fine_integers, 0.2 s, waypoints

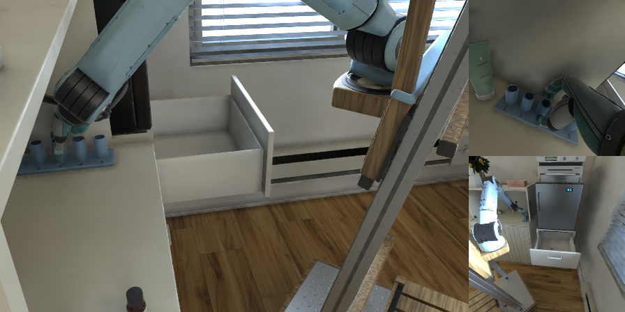R 732 439 865, 37 9 -92, 69 -69 21, 43, tips 15 18 124, 24 76 125, 6 76 125, -10 40 66, -22 39 60. Camera -1 942 1311, 45 -74 -50, -85 -53 2
73239,43936,86489,27673,12098,5942,4336,1492,1757,12431,2363,7591,12527,610,7594,12491,-1001,4015,6611,-2167,3893,5991

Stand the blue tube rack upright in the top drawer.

73243,43969,85831,27679,12094,5953,4325,1503,1728,12434,2360,7589,12526,691,7565,12542,-956,4013,6607,-2092,3895,5970
